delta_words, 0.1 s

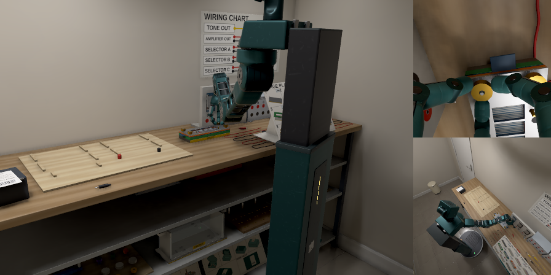R 71 446 1744, 0 100 0, -4 0 -100, 24, tips 0 -21 150, 18 10 151, -17 10 152. Base. Camera 503, 1 29 96, 100 -2 0

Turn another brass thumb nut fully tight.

R near 1 open 17t500491501i506503501m490506500 B500500500
